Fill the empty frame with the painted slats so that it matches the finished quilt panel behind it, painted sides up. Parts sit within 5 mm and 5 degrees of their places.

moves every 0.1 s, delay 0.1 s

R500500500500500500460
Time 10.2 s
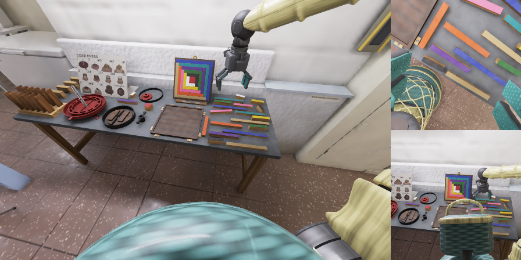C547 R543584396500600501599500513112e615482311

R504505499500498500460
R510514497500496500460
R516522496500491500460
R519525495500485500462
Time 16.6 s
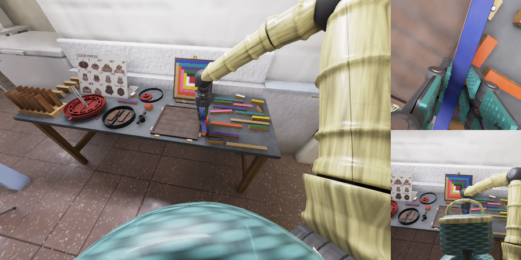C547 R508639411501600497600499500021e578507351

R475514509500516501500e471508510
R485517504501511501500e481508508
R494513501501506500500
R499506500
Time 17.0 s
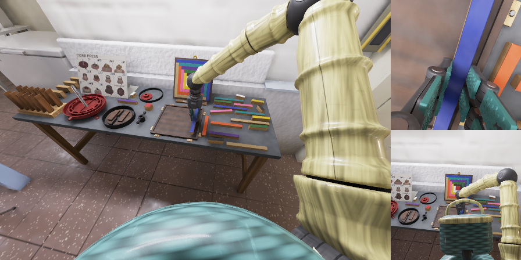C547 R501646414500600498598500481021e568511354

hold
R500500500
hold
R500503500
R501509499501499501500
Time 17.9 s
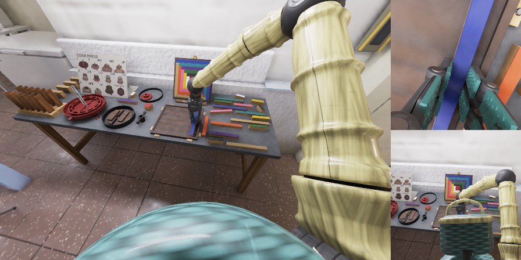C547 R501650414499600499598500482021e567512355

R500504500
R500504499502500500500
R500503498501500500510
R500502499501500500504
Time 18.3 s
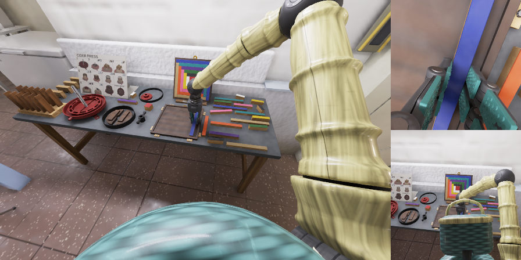C547 R501651414499600501598501482021e566512355

R500502500
hold
R499498500499500495500
R498496500498500488500e470497500
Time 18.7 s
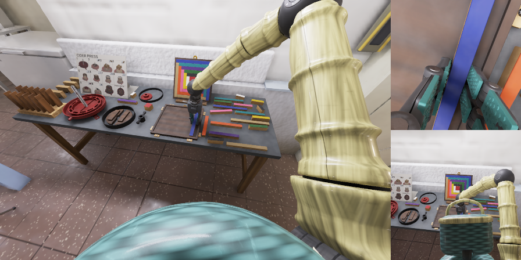C547 R501652414500600502598500482025e564512355

R501496499498500488500
R510498497499500493500
R515499497
R510500498
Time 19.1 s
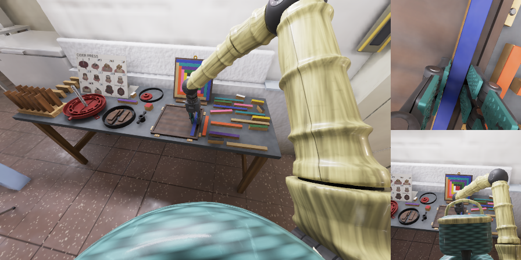C547 R504650414513599499597487482025e558510354

R504500499
hold
hold
R500499500500500500505
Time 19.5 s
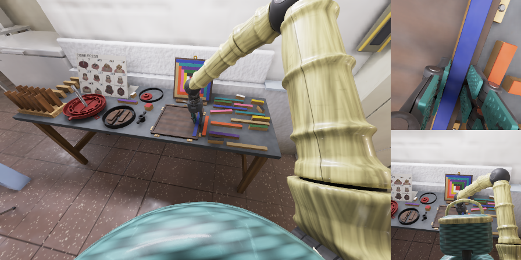C547 R505650413513599500598487482026e559509354

R499496500
R500489500500498500500
R502482500500495500500
R507476504500489500500e519491494
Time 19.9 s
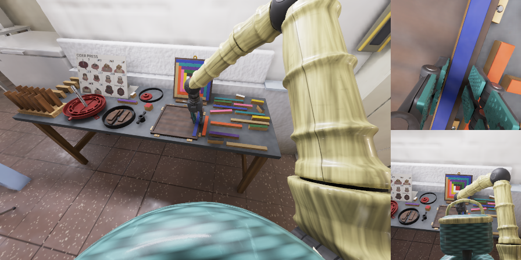C547 R505647413513599500598487484030e560507352

R511475508500484501500
R517480512500482502500
R521485514500482501500
R523488516500482501500
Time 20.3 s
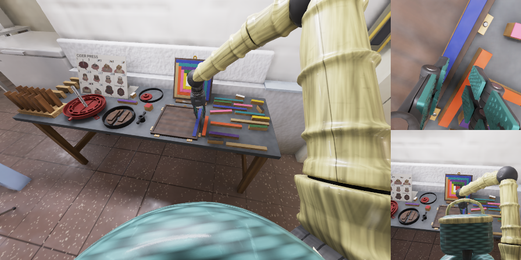C547 R511638417511599503599489507030e572506350

R524492517499483501500
R525495517499483501500e532513500
R525497517499482502500
R526498517500482502500
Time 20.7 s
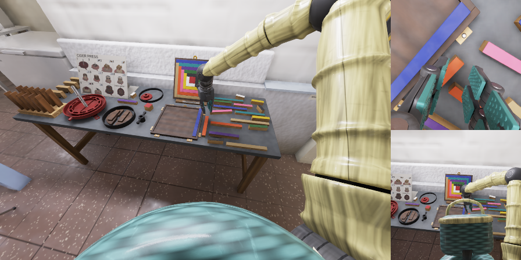C547 R522634425508600504594491534030e586510350

R524499516500482501500
R524500517499482501500
R525500517499483501500
R526500517499483501500e524517500
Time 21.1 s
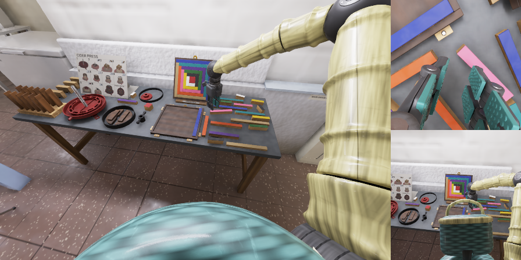C547 R533634432505600505581493558030e597516350

R525500516499482501500e523517500
R525500517500482501500e520516500
R524500517500482501500e518516500
R525501517499482500500e516517501
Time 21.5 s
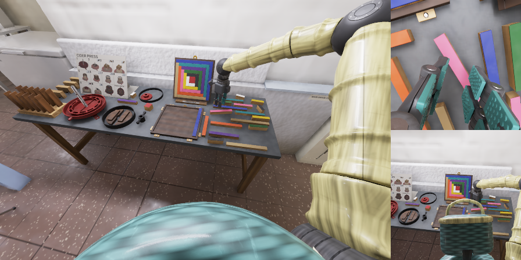C547 R543634439502600504565495576030e604522350

R525502517499482500500
R525504516499482500500
R524504516499483501500
R522508515499483500500
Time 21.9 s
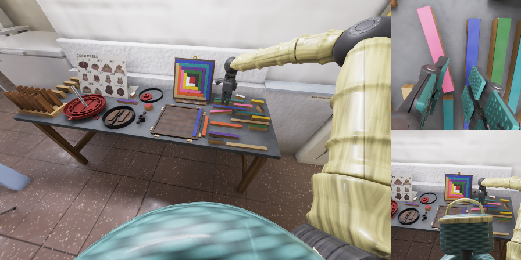C547 R555636447501600503539497592030e611531351

R520512514499484500500
R512515508499488500500
R505514503500493500500e503513503
R500509500
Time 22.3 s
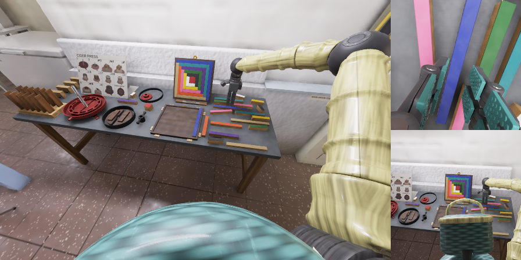C547 R562642452500600501519499598030e612538352

hold
hold
hold
hold
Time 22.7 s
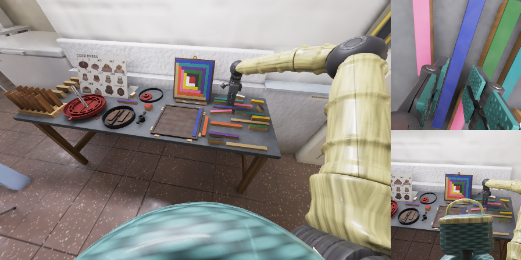C547 R562643452500600501518499598030e613538353

R500507499499499500500
R499515499
R499519499
R499516499
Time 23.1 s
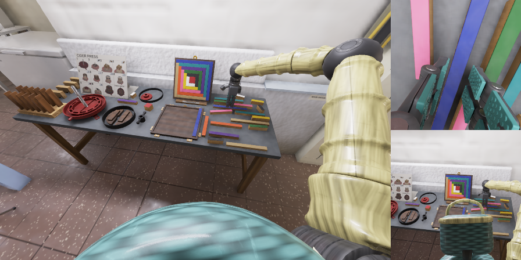C547 R562648451500600500517500598030e612541354

R499513499
R500511500
R500506500
hold
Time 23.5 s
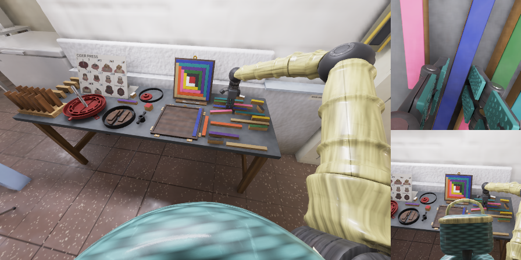C547 R562653451500600500517500598030e611543355

hold
R499499500500500500495
hold
hold
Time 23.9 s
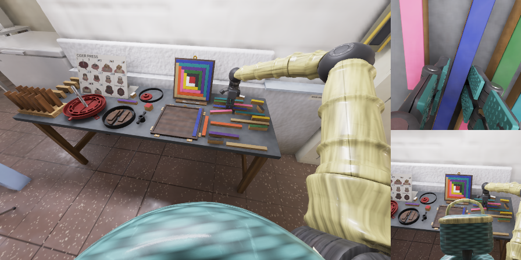C547 R562653451500600500517500598025e611543355

hold
R500499499500501499490
hold
R500500500500500500500
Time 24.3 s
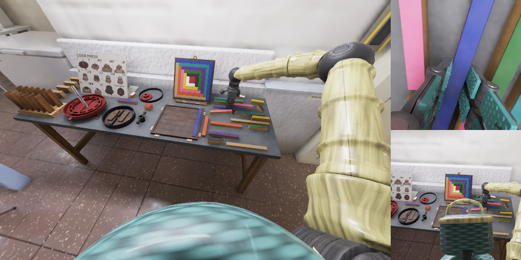C547 R562653451500600500518500598021e611543355

hold
R500498500500500500492
R499487500e503496497
R498474500e504490495
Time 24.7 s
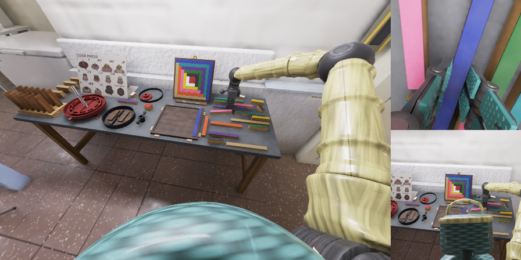C547 R562651451500600500518500598021e611542354

R492461499e501483494
R484456498
R471461498
R460470497
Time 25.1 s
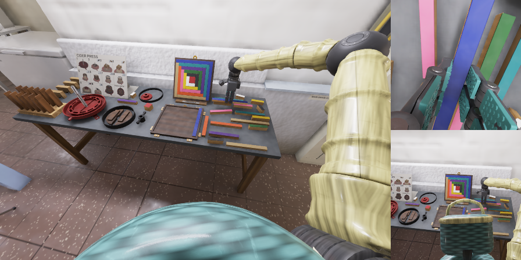C547 R555634451500600500518500598021e609534353

R452482496e475489507
R449489496e473494509
R448496496e470496510
R448498497e468497511
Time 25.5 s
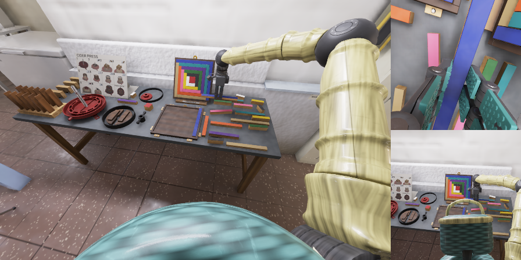C547 R534629449500600500518500598021e597530356

R448499496e467498510
R448500496e467499509
R448500496501500500500e466501509
R448500496e466501508
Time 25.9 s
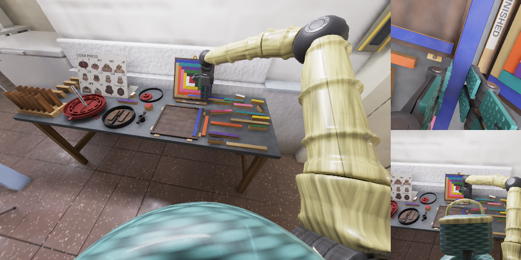C547 R511628448500600500518500598021e582529361

R448501496e464503508
R449502496e463503507
R449506496e462507507
R451512496e463511507
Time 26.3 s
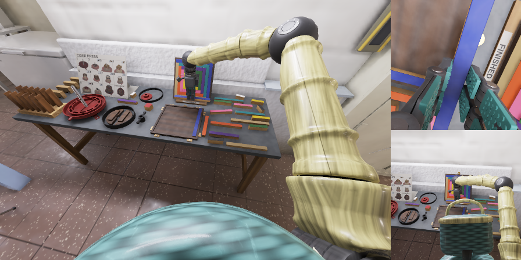C547 R489630446501600501518499598021e566531364

R459523497e467517508
R469532498e474520507
R484532498e486519506
R496523499
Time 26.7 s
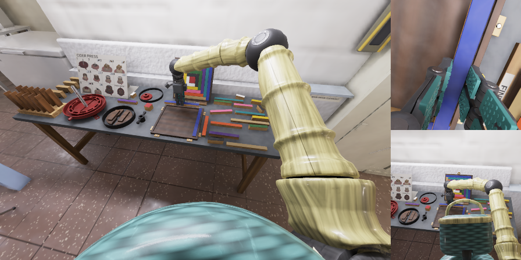C547 R475642445501600500518499598021e554539367

R501511500
hold
R500500499
R500500499
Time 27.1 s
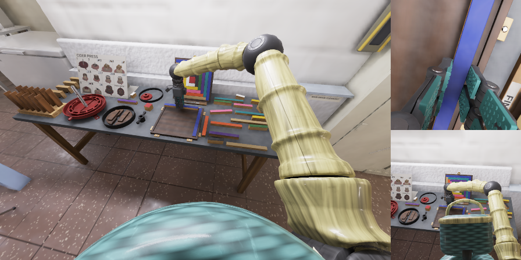C547 R475645445500600501518499598021e554541367

hold
R501503500500500501500
R501506499500501501500
R501507499
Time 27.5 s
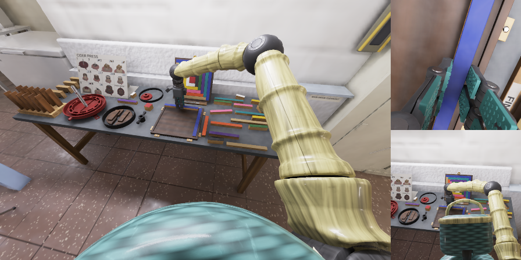C547 R475646445499600501519499598021e554542368

R501506500
R502504500
R503502499
R502503499
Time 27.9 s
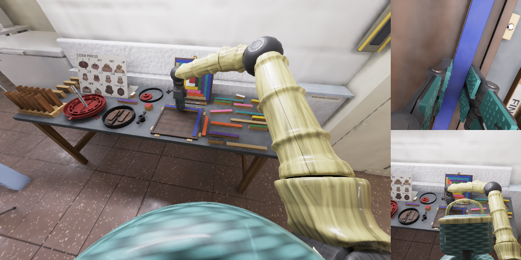C547 R476648445499600501519499598021e555542368

R501505500500500500500
R501508500
R500507500500500501510
R500503500500500500505
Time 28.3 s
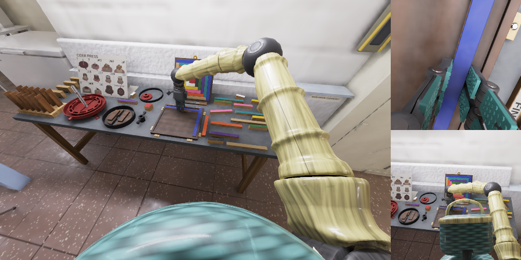C547 R476651445499600501519500598024e554544368

R500501500
hold
R499499499502500500500
R499497499508500499500
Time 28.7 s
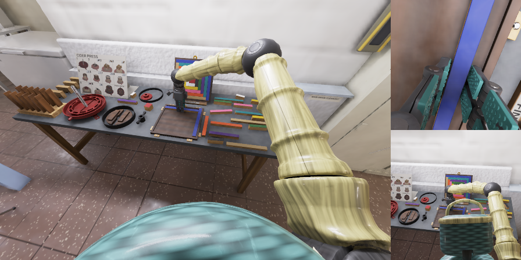C547 R476651445499600502519498598026e554543368

R500496500513500498500
R501496506510500498500e498487496
R502498513
R503501512
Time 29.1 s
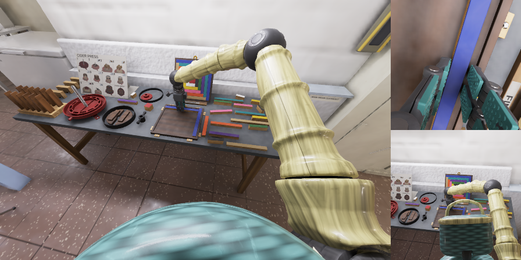C547 R477650448502599515519485597026e553538367

R501501506
hold
R499500501
hold
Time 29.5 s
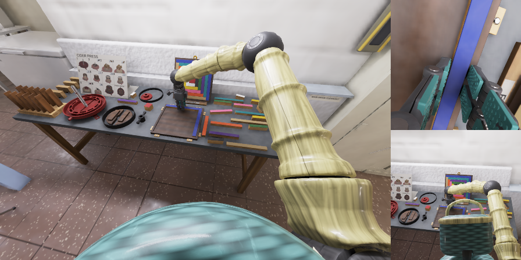C547 R477650450502599514519486597026e553539367

hold
R499498498500500500504
R499495497
R501485499
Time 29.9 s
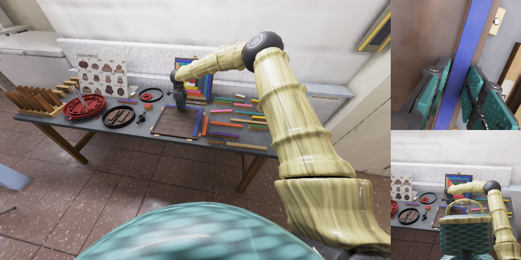C547 R477649449502599514519486597030e553538367

R505476500
R518470496499500501500
R533469491498500501500e536477491
R544476487498500500500e544480490
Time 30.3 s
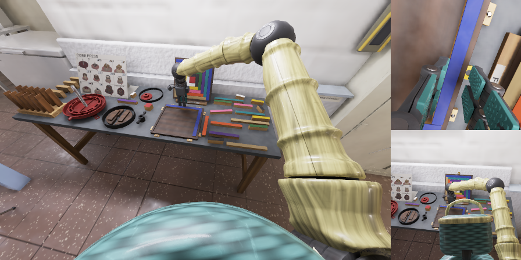C547 R484638447501599514519487597030e562530364

R549486484498500500500
R551494484498500500500
R552498484497500500500e545490487
R552500483e545494487
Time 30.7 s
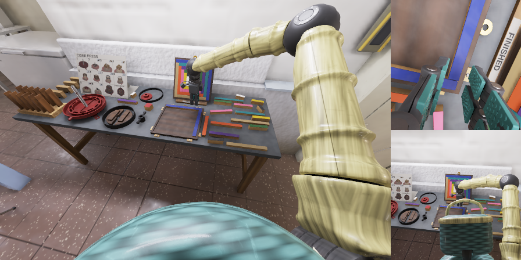C547 R506634440501599511518489598030e582523358

R551500484498500500500e544494485
R551500484498500500500e542495484
R552500484497500499500e542497483
R551500484e541499482
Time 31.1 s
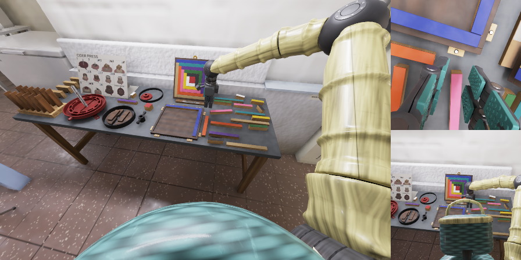C547 R529634433500600508518492598030e601521351

R550500484498500500500
R551500483497500500500
R551499483e540502478
R551500484498500500500
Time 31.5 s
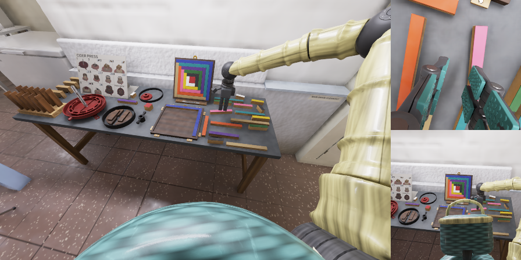C547 R551634426500600506518494598030e619521341

R551501484498500500500
R551501484498500500500
R550502484498499499500e535508475
R549507485498499499500e534512476
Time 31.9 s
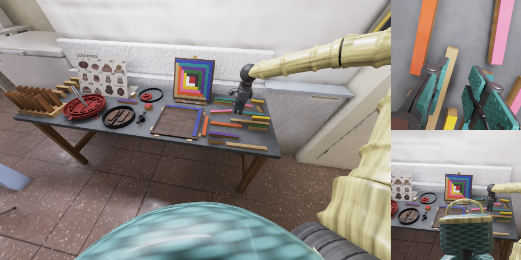C547 R573635419500600503518497598030e636523330

R545513486498500500500e528513480
R529517490498500500500e517511489
R513518495e505509500
R502512499e500505503
